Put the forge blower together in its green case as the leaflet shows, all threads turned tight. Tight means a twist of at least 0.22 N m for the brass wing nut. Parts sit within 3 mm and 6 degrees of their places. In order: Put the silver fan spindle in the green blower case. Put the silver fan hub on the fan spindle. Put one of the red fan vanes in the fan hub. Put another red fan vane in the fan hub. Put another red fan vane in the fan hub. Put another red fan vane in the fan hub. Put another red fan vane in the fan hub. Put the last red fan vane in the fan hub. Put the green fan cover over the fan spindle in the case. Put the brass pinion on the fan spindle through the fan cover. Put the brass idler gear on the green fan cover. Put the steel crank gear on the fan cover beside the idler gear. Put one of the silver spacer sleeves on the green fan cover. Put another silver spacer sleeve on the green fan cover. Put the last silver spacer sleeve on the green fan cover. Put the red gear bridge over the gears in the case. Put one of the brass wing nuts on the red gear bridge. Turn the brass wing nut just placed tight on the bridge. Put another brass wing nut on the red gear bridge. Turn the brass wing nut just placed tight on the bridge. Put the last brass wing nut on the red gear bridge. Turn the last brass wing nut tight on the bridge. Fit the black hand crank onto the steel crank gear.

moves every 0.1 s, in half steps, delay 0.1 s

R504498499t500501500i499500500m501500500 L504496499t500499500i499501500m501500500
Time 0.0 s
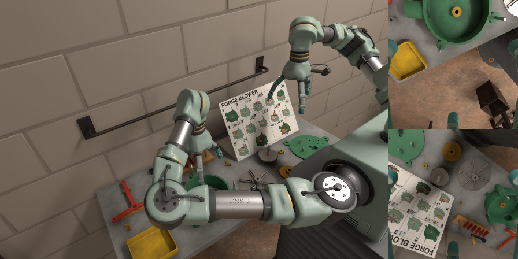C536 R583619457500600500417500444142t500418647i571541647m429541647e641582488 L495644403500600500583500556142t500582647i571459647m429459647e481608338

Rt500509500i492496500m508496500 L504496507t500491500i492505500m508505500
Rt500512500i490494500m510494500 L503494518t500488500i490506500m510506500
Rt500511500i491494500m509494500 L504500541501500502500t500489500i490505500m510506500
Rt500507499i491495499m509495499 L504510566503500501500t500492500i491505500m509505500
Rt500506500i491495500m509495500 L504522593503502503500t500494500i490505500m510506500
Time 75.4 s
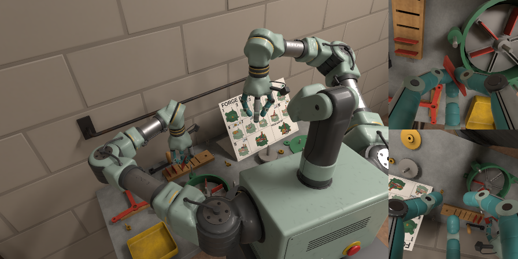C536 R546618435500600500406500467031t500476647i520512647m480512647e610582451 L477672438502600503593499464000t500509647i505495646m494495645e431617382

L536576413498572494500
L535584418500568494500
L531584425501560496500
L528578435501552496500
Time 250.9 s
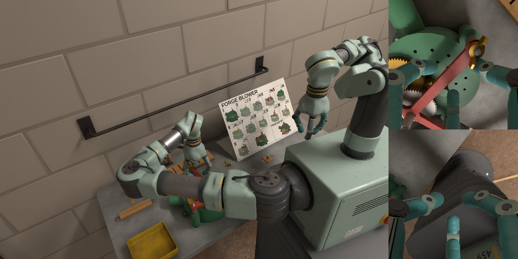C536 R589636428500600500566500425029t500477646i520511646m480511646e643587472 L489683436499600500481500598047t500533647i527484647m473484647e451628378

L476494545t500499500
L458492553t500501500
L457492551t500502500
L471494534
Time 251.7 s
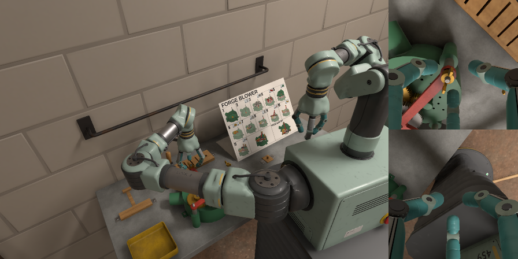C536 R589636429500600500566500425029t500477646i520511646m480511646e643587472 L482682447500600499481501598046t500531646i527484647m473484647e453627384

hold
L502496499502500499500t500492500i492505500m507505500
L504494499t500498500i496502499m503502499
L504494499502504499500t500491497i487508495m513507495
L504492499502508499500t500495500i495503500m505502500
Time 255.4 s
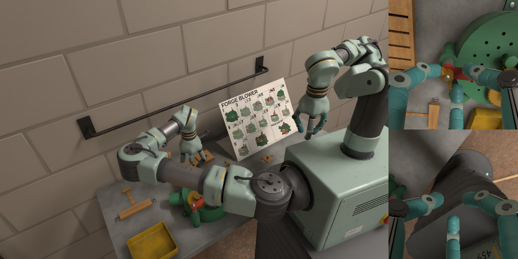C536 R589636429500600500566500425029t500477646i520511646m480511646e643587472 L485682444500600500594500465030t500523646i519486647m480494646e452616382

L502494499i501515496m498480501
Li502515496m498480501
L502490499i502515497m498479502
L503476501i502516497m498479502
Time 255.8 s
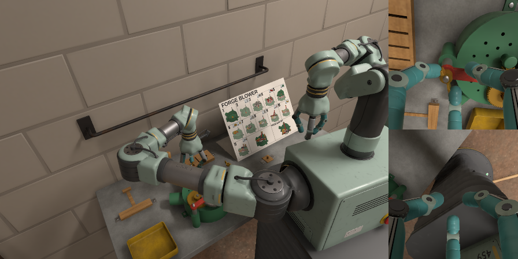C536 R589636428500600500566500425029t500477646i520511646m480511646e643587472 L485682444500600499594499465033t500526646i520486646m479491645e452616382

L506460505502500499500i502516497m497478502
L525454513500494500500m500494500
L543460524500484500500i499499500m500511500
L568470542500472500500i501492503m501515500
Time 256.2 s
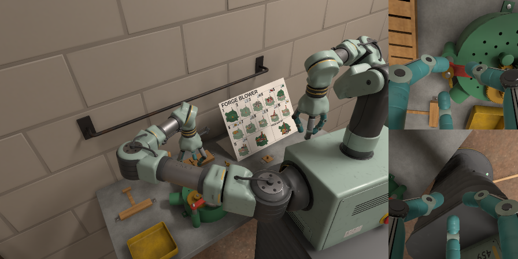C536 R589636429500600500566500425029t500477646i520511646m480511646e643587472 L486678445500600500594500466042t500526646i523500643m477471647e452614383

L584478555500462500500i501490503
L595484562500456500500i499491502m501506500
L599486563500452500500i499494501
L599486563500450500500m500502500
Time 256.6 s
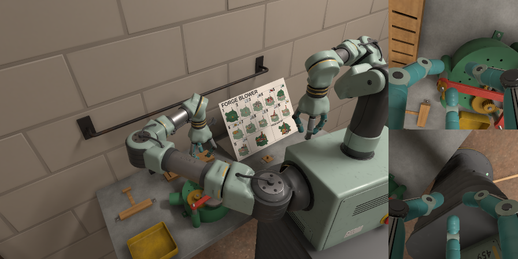C536 R589636429500600500566500425029t500477646i520511646m480511646e643587472 L497674452500600500598500482036t500526646i523490646m477485647e458613394

L599488563500450500500
L594490560500454500500
L587494557502460499500
L571502545502470499500
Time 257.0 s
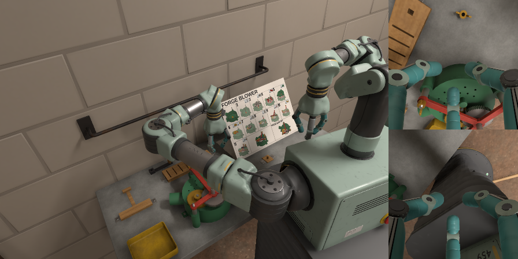C536 R589636429500600500566500425029t500477646i520511646m480511646e643587472 L512672463500600499600500509036t500526646i522488647m477487647e467613409

L554508533502478499500
L533510519
hold
hold
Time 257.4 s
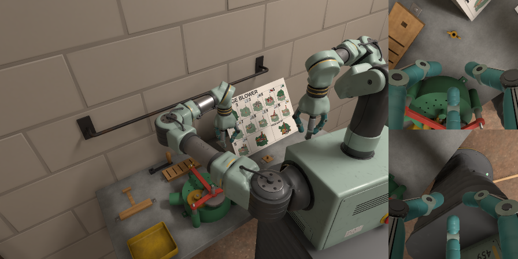C536 R590636429500600500566500425029t500477646i520511646m480511646e643587472 L522674469501600500597499523036t500526646i522487647m477487647e474615417

hold
hold
B500498503
B499493512
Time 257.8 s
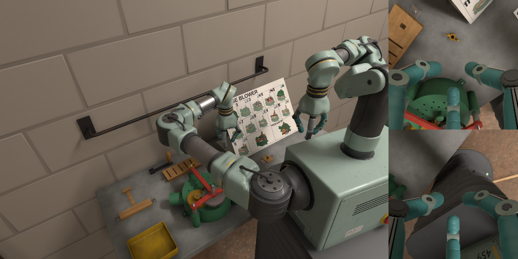C536 R589636429500600500566500425029t500477646i520511646m480511646e643587472 L522674469501600500597499524036t500526646i522487647m477487647e475615417

B499486525
B498478538
L506496498 B498471550
B498466561
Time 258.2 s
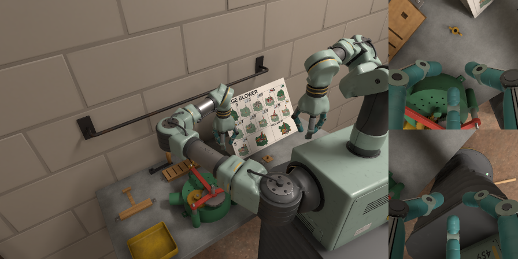C536 R590636430500600500572500430029t500477646i520511646m480511646e641587476 L520674465501600500595499532036t500526646i522487647m477487647e476615411

B498462569
B498458575
B498456579
B498456580
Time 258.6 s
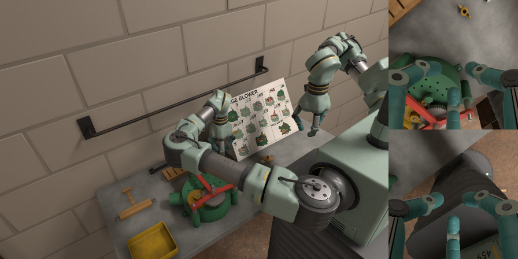C536 R592636433500600500584500446029t500477646i520511646m480511646e632587488 L516674453501600501586499550036t500526646i522487647m477487647e484615392

B498457577
B498459573
B498463566
B498468557
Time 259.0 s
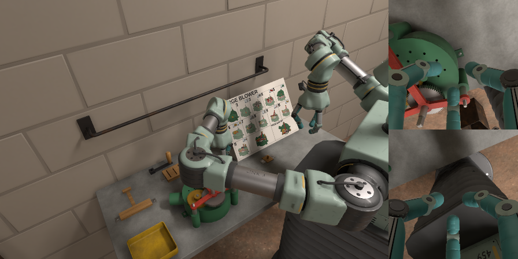C536 R593636437500600500594500466029t500477646i520511646m480511646e620587500 L514674440500600501573499568036t500526646i522487647m477487647e496615373

B498474547
B498481535
B499488521
hold
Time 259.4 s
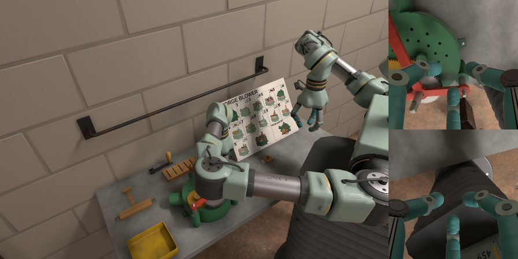C536 R593636440500600500598500478029t500477646i520511646m480511646e610587505 L514674433500600500564499577036t500526646i522487647m477487647e506615363

hold
hold
hold
hold
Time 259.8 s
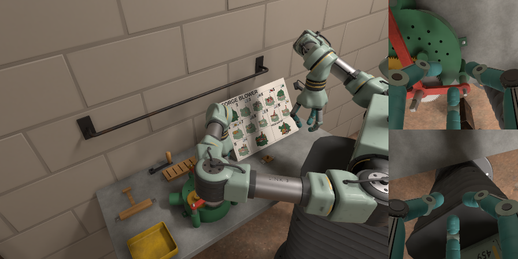C536 R592636439500600500598500479029t500477646i520511646m480511646e609587506 L514674432501600501564499577036t500526646i522487647m477487647e507615362

hold
L505496509500496500500i499500500m501500500
L507498521500490500500
L512510544500478500500
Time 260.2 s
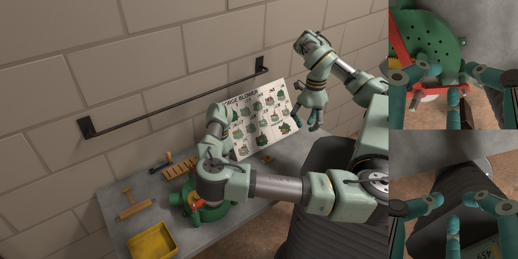C536 R592636439500600500598500479029t500477646i520511646m480511646e609587506 L514674433500600501563499578035t500526646i522487647m477487647e507615362

L517526568500464500500
L522544591500446500500
L525558607500432500500
L528566615498422501500
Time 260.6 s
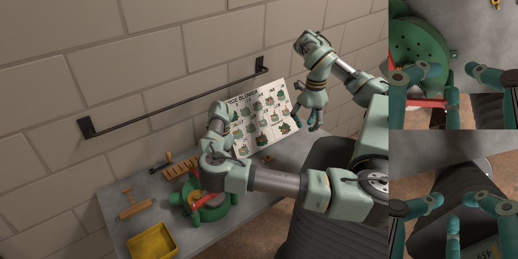C536 R592636439500600500598500479029t500477646i520511646m480511646e609587506 L517678443501600500546499589035t500526646i521488646m478487647e509618371

L528570617499416503500
L528572615499416503500
L528574611501420502500
L525574593501430502500
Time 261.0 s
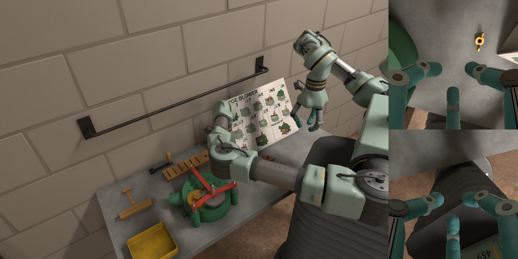C536 R592636439500600500598500479029t500477646i520511646m480511646e609587506 L521690462500600499503501600035t500526646i521488646m478487647e516627390

L519574574503444501500
L512568544503462501500
L507556523503476501500
L502536508
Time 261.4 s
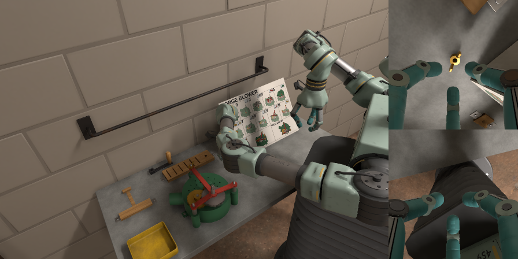C536 R593636440500600500598500479029t500477646i520511646m480511646e609587506 L524701474501600499474501596035t500526646i521488646m478487647e526635403

hold
L501506497
hold
hold
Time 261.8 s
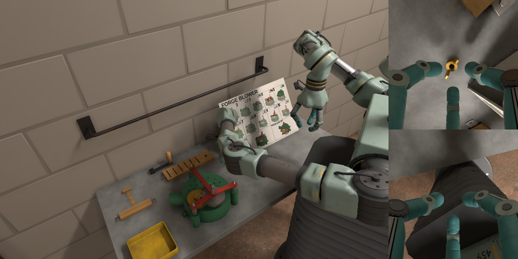C536 R592636439500600500598500479029t500477646i520511646m480511646e609587506 L524705474500600500470500595035t500526646i521488646m478487647e528639404

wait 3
L501496496
L500496494
hold
L498496494
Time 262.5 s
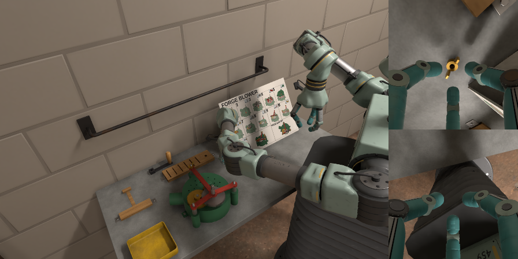C536 R592636440500600500598500479029t500477646i520511646m480511646e609587506 L524705474500600500470500596035t500526646i521488646m478487647e528639404

hold
hold
hold
L501508497
L503518497
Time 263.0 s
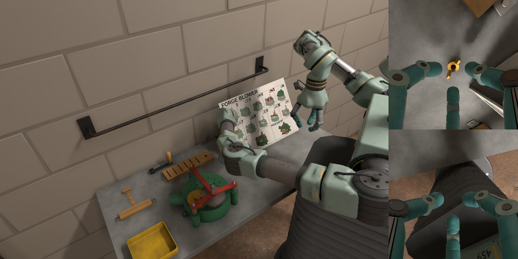C536 R592636440500600500598500479029t500477646i520511646m480511646e609587506 L523705474500600500470500596035t500526646i521488646m478487647e527639404

L503528497e512528505
L503530497
L503530497
L501526497
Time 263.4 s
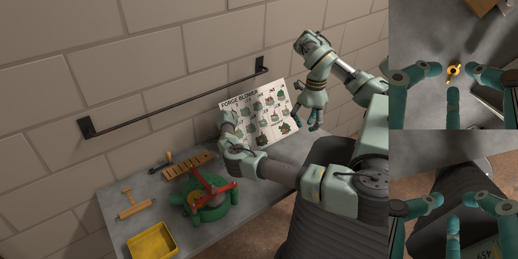C536 R592636440500600500598500479029t500477646i520511646m480511646e609587506 L524709474500600500470500596035t500526646i521488646m478487647e528642404

L501518497
hold
hold
hold
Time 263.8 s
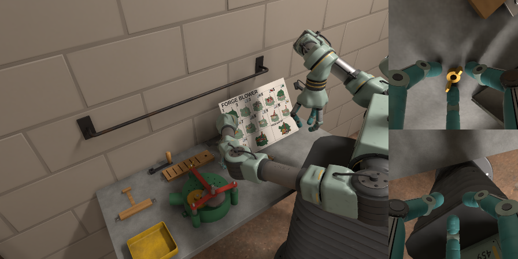C536 R593636439500600500598500479029t500477646i520511646m480511646e609587506 L524712474500600500470500595035t500526646i521488646m478487647e529644404

Lt500495500i496502500m504503500
hold
Lt500495500i496502500m504503500
Lt500495500i496503500m504503500
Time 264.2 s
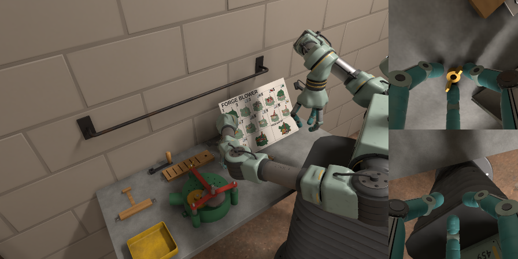C536 R593636439500600500598500479029t500477646i520511646m480511646e609587506 L524712474500600500470500595027t500521646i519489646m481489647e529644404

Lt500495500i496503500m504502500
Lt500495500i496503500m504502500
Lt500495500i496502500m504502500
Lt500499500i499500500m504503500
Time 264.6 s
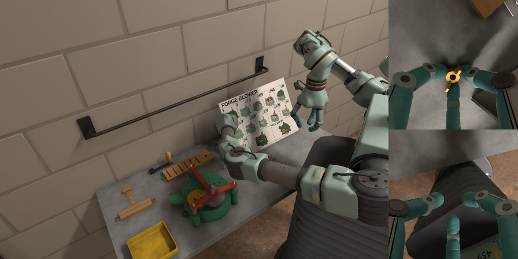C536 R593636439500600500598500479029t500477646i520511646m480511646e609587506 L524712474500600500470500595018t500516647i515491647m485491647e529644404

Lt500501500m505503500
Lm505503500
Lm505503500
Lt500497499i496502498m504502498
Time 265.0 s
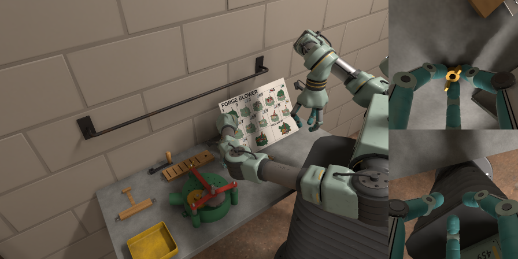C536 R593636439500600500598500479029t500477646i520511646m480511646e609587506 L524712474500600500470500596016t500517647i515491647m488493647e529644404

Lt500493497i492505496m507504495
Lt500492497i491505496m508504495
L499496496
L501492496i492505496
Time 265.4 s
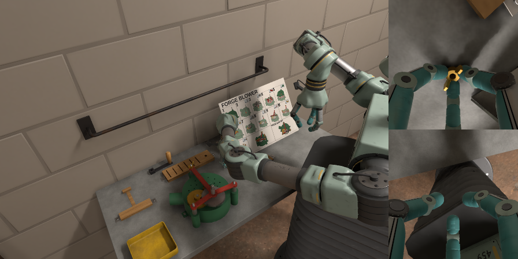C536 R592636440500600500598500479029t500477646i520511646m480511646e609587506 L524712474500600500470500596013t500515646i514492646m490494646e529644404

L501484496
L501476497
L501472497
L501472497
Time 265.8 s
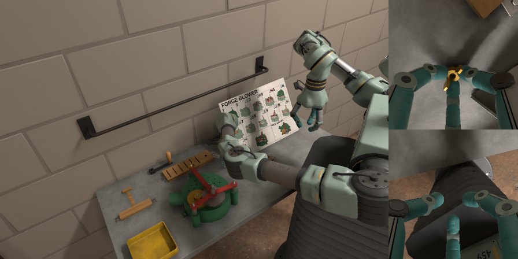C536 R592636440500600500598500479029t500477646i520511646m480511646e609587506 L524710474500600500470500596013t500515647i514492646m490494646e529643404

L501476497
L501482497
hold
hold
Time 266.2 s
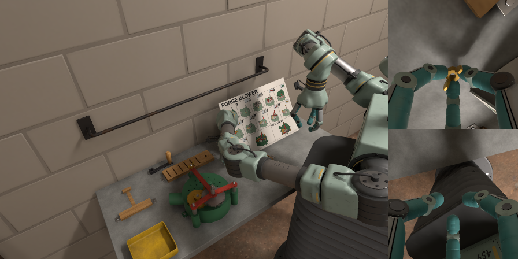C536 R592636439500600500598500479029t500477646i520511646m480511646e609587506 L524707474500600500470500595013t500515647i514492646m490494646e528641404

hold
hold
L498472492t500493497m506504497
L495446485501498502500
L484418463
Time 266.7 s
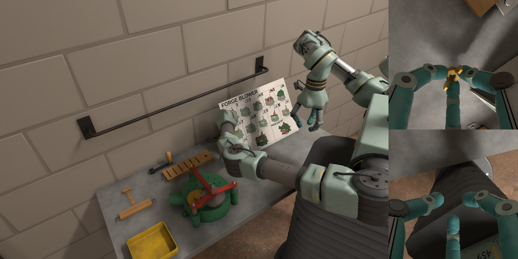C536 R592636440500600500598500479029t500477646i520511646m480511646e609587506 L523706473500600500470500596013t500515647i514492646m490494646e528640403

L475408439
L462410411501498502500
L454418393501496502500
L448430382501496502500e439466387
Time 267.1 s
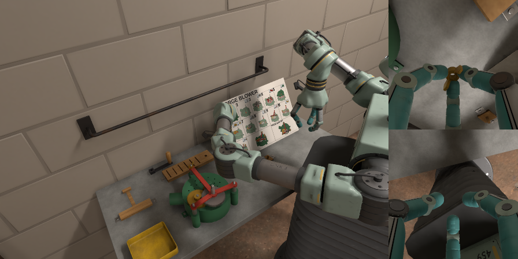C536 R593636440500600500598500479029t500477646i520511646m480511646e609587506 L519692464498600501469499595013t500515647i514492646m490494646e520632395

L447440376499496503500
L443446373499496503500
L445448373499496504500
L443448373
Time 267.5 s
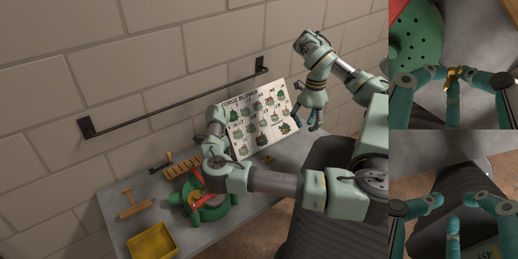C536 R592636439500600500598500479029t500477646i520511646m480511646e609587506 L510683445497600501467498594013t500515647i514492646m490494646e511627377

L445448373501496504500
L443450373
L443450373501496502500
L443452373501496502500
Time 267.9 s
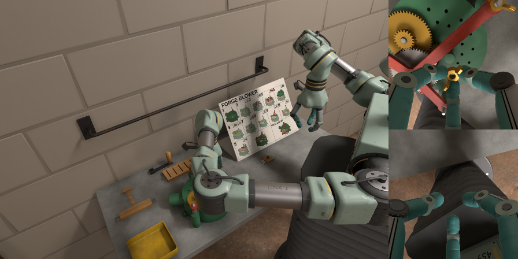C536 R592636439500600500598500479029t500477646i520511646m480511646e609587506 L501675426495600502465497594013t500515647i514492646m490494646e506621357

L445454373
L447468378499498503500e509486395
L453486389499498503500
L464512411499498503500
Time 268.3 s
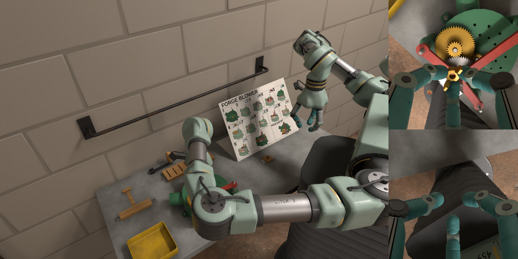C536 R592636439500600500598500479029t500477646i520511646m480511646e609587506 L491669406494600502464496593013t500515647i514492646m490494646e506617338

L473530435
L484542461i491505496m505504497
L492544480
L498530492
